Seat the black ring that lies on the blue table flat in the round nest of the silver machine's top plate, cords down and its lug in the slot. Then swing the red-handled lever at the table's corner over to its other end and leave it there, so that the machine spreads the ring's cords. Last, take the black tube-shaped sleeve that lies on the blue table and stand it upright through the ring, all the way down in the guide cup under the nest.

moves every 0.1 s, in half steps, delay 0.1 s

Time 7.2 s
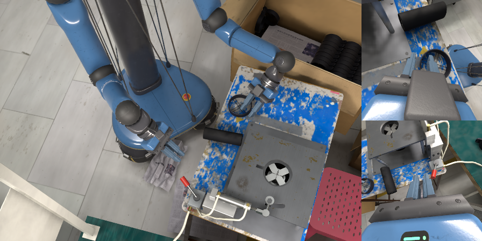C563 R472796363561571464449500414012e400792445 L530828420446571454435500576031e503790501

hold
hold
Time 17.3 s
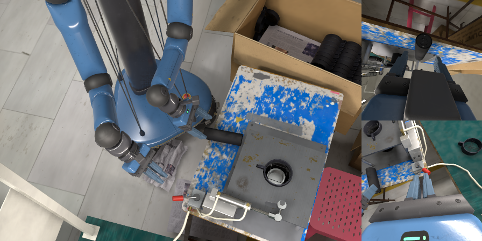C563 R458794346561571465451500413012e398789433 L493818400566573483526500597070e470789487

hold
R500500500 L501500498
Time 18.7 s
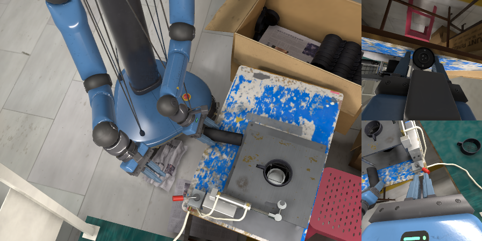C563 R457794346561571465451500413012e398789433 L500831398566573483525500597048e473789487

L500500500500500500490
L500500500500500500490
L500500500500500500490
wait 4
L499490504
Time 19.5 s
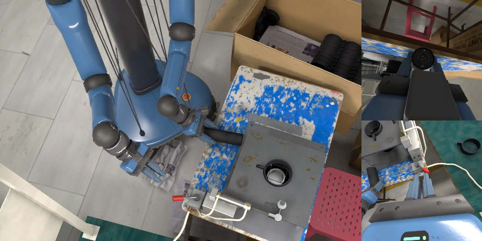C563 R457794346561571465451500413012e398789433 L500831398566573483525500597047e473789487

L495476509
L491456513499500502500
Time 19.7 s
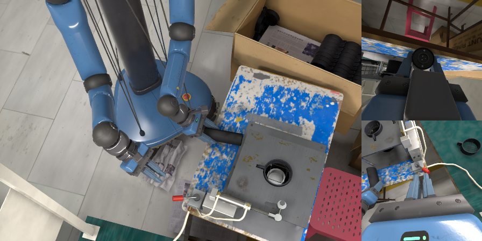C563 R457794345561571465451500413012e398789433 L500830399566573483525500597047e473789488

L490436518496498502500
L490416515492494503500
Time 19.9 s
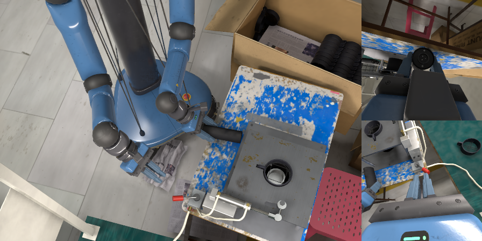C563 R457794345561571465451500413012e398789433 L499824400566573482525501597047e473790489

L494402510485490505500
L502394501476484509500
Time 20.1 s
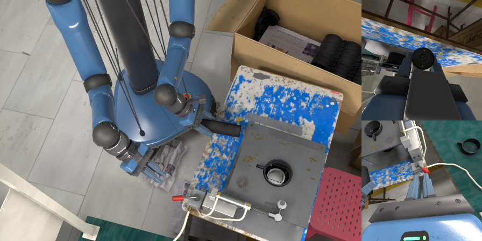C563 R457794346562571465451500413012e398789433 L498815402565574481522506597047e472790489

L509394492468478515500
L521406479462474520500
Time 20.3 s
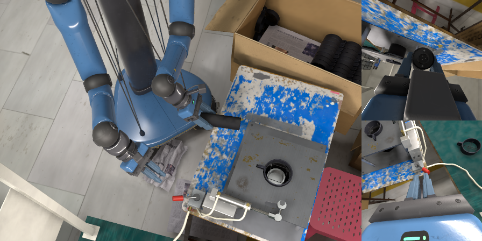C563 R457794346562571465451500413012e398789433 L498803402563574478515517597047e473789487

L535422467455468524500
L548440452447462530500
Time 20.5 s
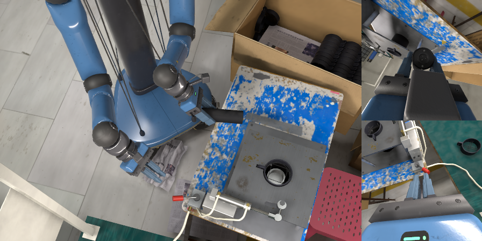C563 R457794346562571465451500413012e398789433 L501793399559576472503532595047e474787483

L559458442441458536500
L567470436442456542500
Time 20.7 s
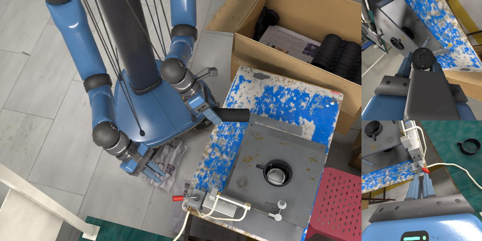C563 R457794346562571465451500413012e398789433 L506787393554577465483550585047e478785480

L569476433441454546500
L571476432442452551500
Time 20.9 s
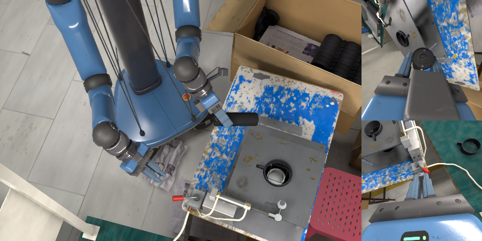C563 R457794346561571465451500413012e398789433 L514784386548577457460562567047e483783476

L569476433446454556500
L569476433449454559500
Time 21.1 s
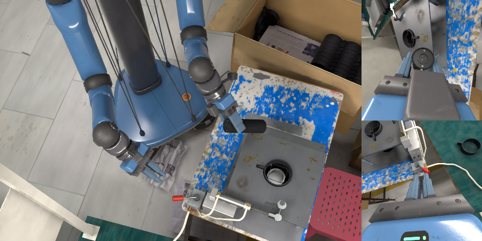C563 R457794346561571465451500413012e398789433 L522782378541576449437564544047e488781473

L571478434452454561500
L569478433456458562500
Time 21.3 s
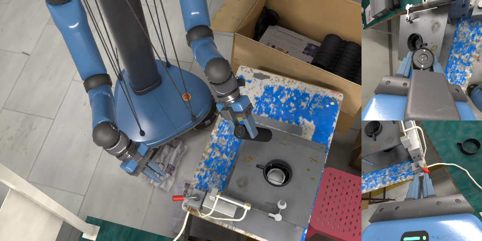C563 R457794346561571465451500413012e398789433 L527780373535575443422557526047e491779471

L568480435462460562500
L566490440468466555500
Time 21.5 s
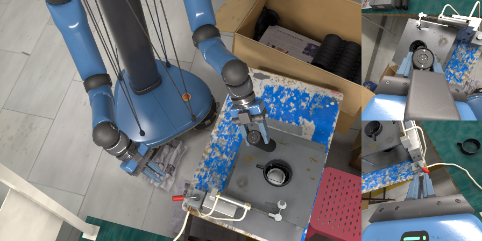C563 R457794346561571465451500413012e398789433 L537777363526571435406533499047e500773466

L559502448475474544500
L544512459485484529500
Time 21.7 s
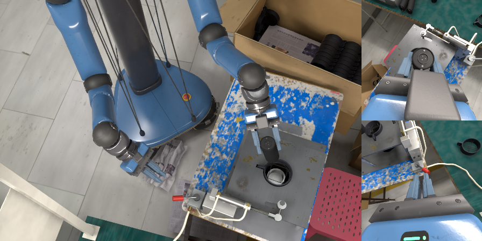C563 R457794346561571465451500413012e398789433 L542776358521569431402518488047e503771465

L531518471491490516500
L519518485496496507500
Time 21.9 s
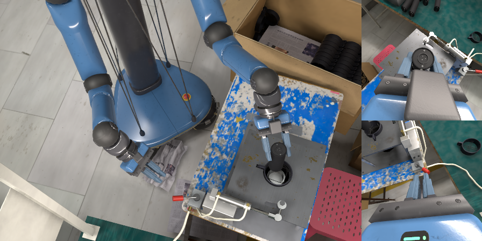C563 R457794346561571465451500413012e398789433 L549778353517567428402503479047e507767463

L508514494497500503500
hold
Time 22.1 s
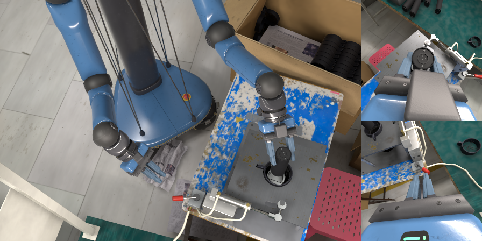C563 R457794345561571465451500413012e398789433 L550780351516566427402500478047e508766463

L500502500500500500500
L498500499
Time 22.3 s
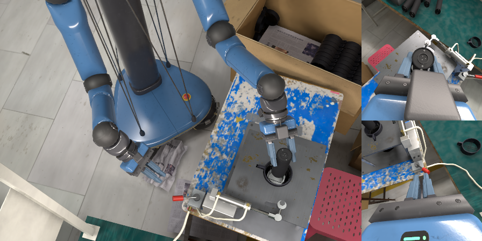C563 R457794346561571465451500413012e398789433 L551780351516566427402500478047e508766463

hold
hold
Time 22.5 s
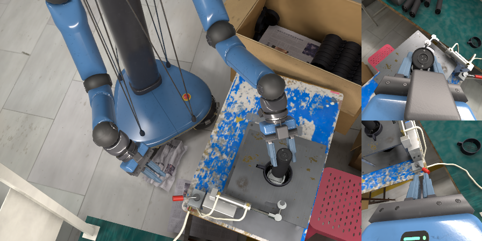C563 R457794346561571465451500413012e398789433 L551780351516566427402500478047e508766463

hold
hold
L499502502
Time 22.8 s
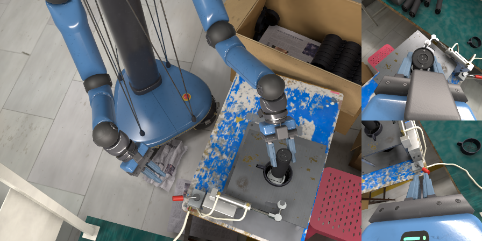C563 R457794345561571465451500413012e398789433 L550780351516566427402500478047e508766463

L499506502
L499514502
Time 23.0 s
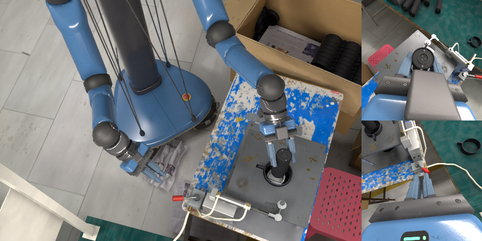C563 R457794346561571465451500413012e398789433 L550781351516566427402500478047e508766463

L500520500501498498500
L502528501
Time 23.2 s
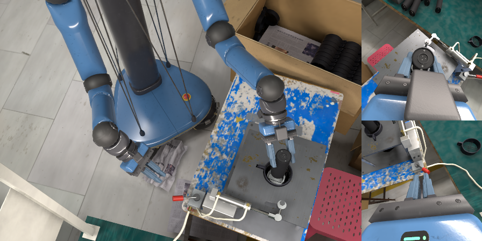C563 R457794346561571465451500413012e398789433 L550783351517566427402500478047e508767463

L499532502
L499530502
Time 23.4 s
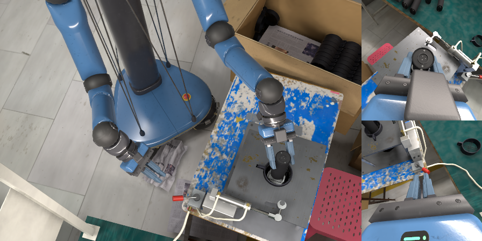C563 R457794345561571465451500413012e398789433 L550787351517566427403501477047e507768464

L499528502
L502520501
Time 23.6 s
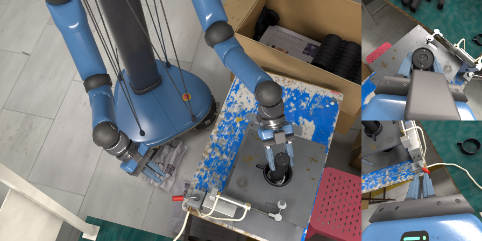C563 R457794346561571465451500413012e398789433 L550790351517567427403501478047e507769464

L502512501
L500504500
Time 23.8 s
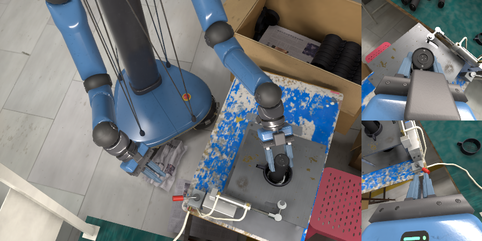C563 R457794346561571465451500413012e398789433 L551792351517567427403501478047e507769465

hold
hold
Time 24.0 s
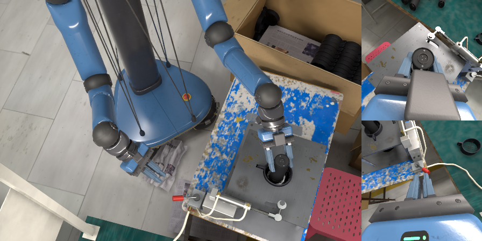C563 R457794346561571465451500413012e398789433 L550792351517567427403501478047e506769465

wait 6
L500500500
L500504500
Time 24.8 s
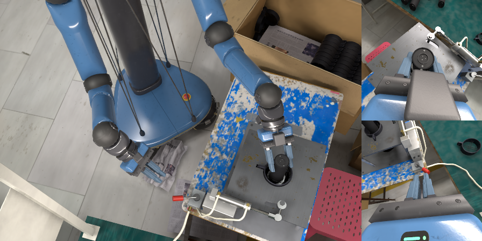C563 R457794346561571465451500413012e398789433 L550792351517567427403501478047e506769465

L500508500
L499510502
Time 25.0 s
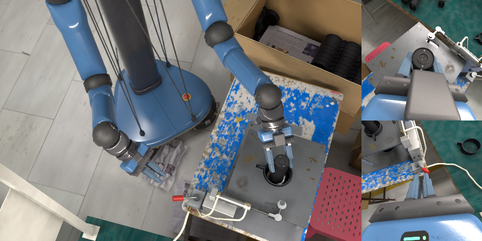C563 R457794346561571465451500413012e398789433 L551793351517567427403501478047e506769465

L499510502
L500510500
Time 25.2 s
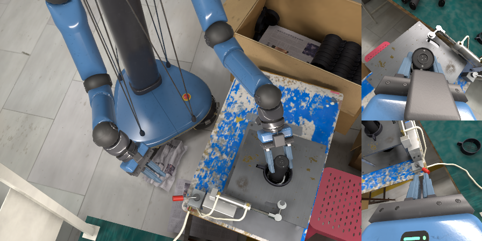C563 R457794346561571465451500413012e398789433 L550794351517567427403501478047e506769465

L500510500
L499510502
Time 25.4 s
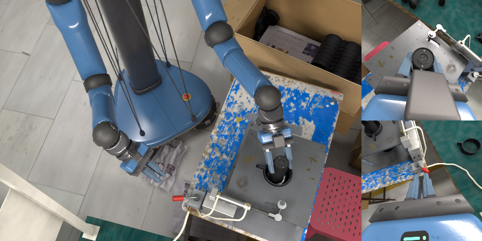C563 R457794346561571465451500413012e398789433 L550795351517566427403501478047e506769465

L499510502
L500510500
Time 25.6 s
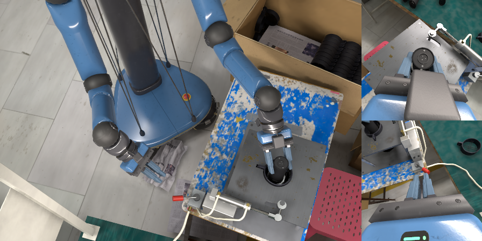C563 R457794346561571465451500413012e398789433 L550797351517567427403501478047e506770465

L500510500
L500510500
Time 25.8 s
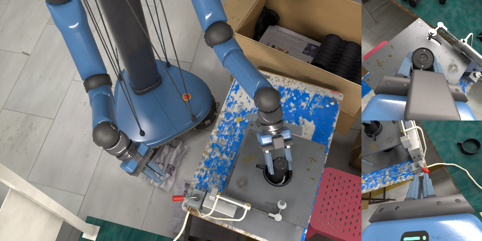C563 R457794346561571465451500413012e398789433 L550798351517566427403501478047e506770465

L500510503
L500510503
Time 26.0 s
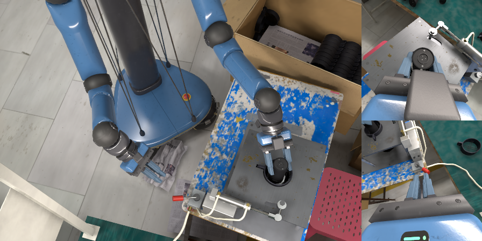C563 R457794345561571465451500413012e398789433 L550799351517567427403501478047e506770465

L500506500
L500504500
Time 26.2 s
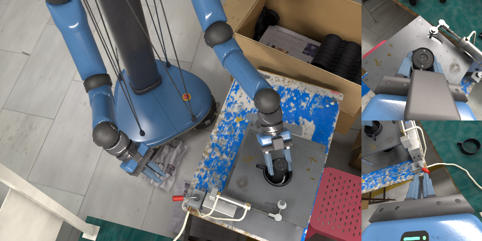C563 R457794346561571465451500413012e398789433 L551800351517567427403501478047e506770466

hold
hold
L500502500502502501519
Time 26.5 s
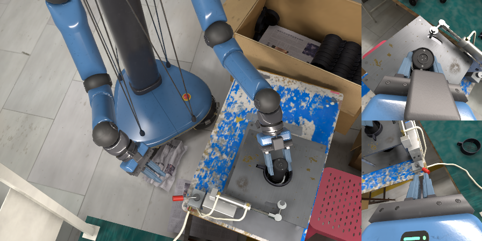C563 R457794346562571465451500413012e398789433 L551800351517566427403501478047e506770466

hold
hold
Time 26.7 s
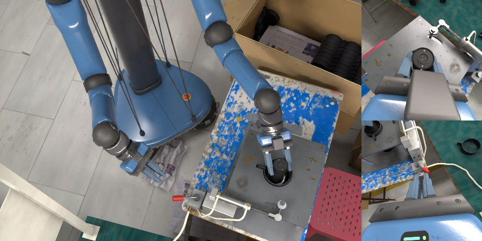C563 R457794346561571465451500413012e398789433 L551800351517567427402501478047e506770465

hold
hold
hold
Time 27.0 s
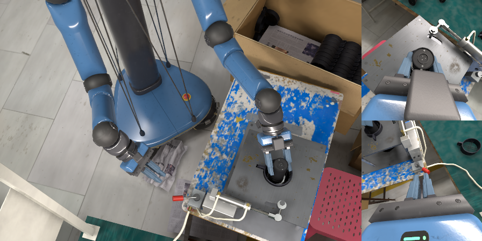C563 R457794346561571465451500413012e398789433 L551800351516567427402501478047e506770465

hold
hold
hold
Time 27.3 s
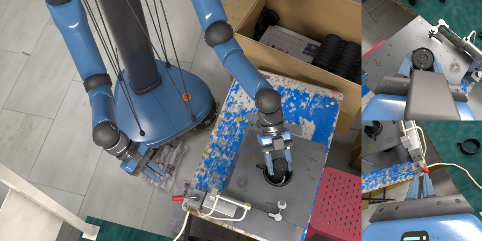C563 R457794346561571465451500413012e398789433 L551800351516567427402500478055e506770465

hold
L497496503
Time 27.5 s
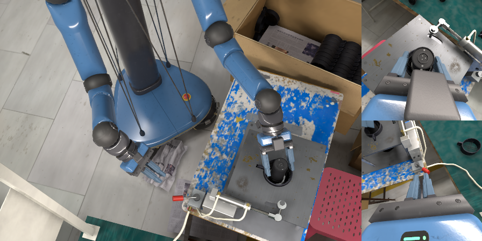C563 R457794345561571465451500413012e398789433 L551800351516567428402500478066e506770465

L498492509
L495484517
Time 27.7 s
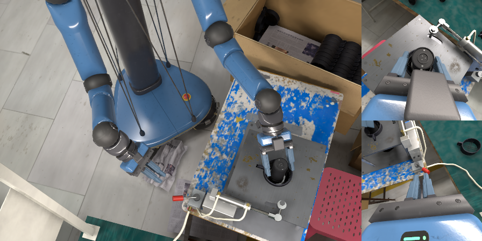C563 R457794345561571465451500413012e398789433 L550800352516567428402501478066e506770466

L495474527
L492466533
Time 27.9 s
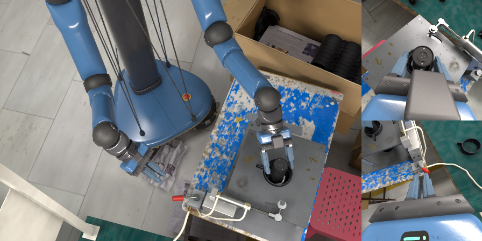C563 R457794345561571465451500413012e398789433 L550798354516567428402501478066e505772468

L491460540
L490452545
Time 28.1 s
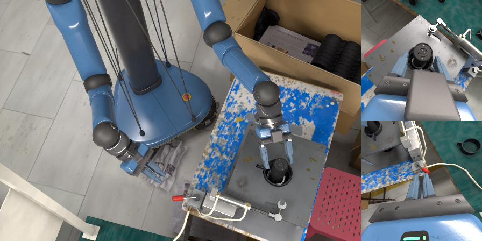C563 R457794346561571465451500413012e398789433 L549794358516567428402501478066e505775471

L489446546
L490444542
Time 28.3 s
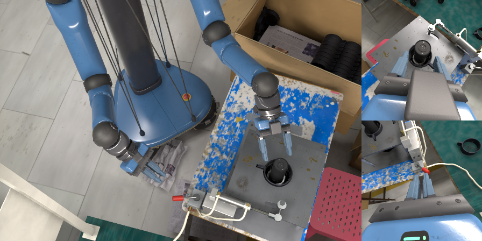C563 R457794346562571465451500413012e398789433 L548788363517567427402501478066e504777473

L491446537
L493458529
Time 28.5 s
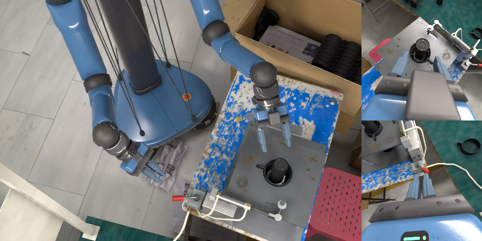C563 R457794346562571465451500413012e398789433 L547782367517567427402501478066e504778474

L494472519
L496484510
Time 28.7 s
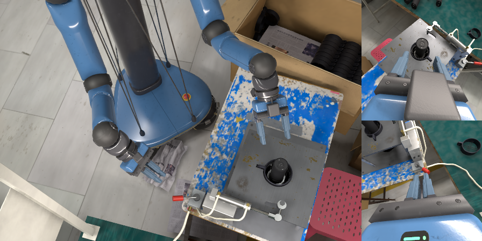C563 R457794346562571465451500413012e398789433 L546778370517567427402501478066e504778475

hold
hold
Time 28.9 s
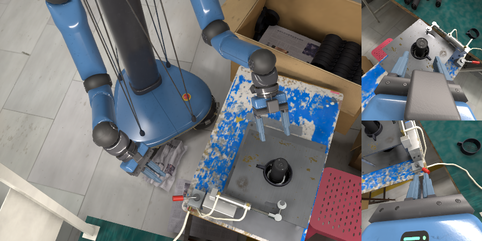C563 R457794346561571465451500413012e398789433 L546777371516567428402501478066e504778475

hold
hold
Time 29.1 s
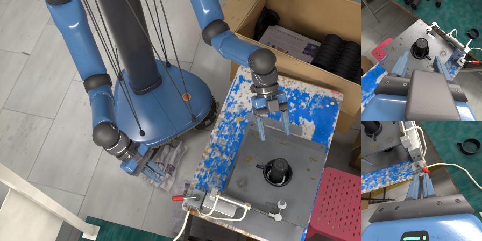C563 R457794346561571465451500413012e398789433 L546777371516567428402501478066e504778475

L500498500
hold
